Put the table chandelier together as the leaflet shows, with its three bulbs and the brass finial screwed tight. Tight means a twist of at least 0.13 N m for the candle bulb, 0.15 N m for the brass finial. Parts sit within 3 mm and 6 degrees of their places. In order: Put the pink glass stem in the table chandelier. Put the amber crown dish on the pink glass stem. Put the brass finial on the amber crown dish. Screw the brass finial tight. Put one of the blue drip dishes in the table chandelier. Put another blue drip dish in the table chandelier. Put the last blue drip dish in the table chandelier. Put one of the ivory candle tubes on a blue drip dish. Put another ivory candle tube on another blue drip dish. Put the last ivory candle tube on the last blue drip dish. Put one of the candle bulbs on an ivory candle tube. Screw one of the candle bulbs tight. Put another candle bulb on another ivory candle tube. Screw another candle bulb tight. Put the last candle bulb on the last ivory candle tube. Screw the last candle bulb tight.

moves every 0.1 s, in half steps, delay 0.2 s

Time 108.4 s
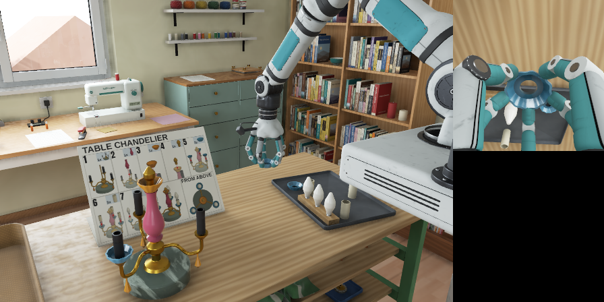C519 R528615541500600500549500587050t500467646i532489646m519527646r480527646l468489646e572479484

R418474437
R418474437499496503500
R419476434499494503500
R419476434500494500500
R418476437500494500500
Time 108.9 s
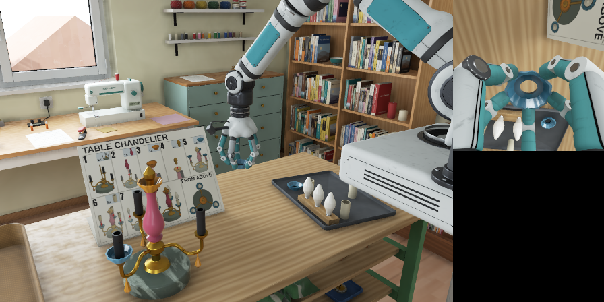C519 R505608524500600500545500590050t500467646i532489646m519527646r480527646l468489646e563477473

R418474437498494501500
R418474437498494501500
R417474435500494500500
R419476434500494500500
R419476434499494503500
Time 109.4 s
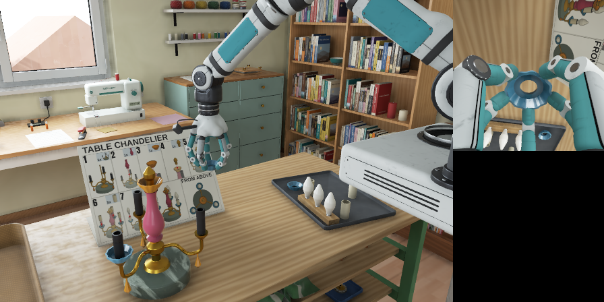C519 R483602507500600500539500592050t500467646i532489646m519527646r480527646l468489646e554479464

R418474437499494503500
R418476437
R417480435500496500500
R417488435500494500500
R418496437499494503500
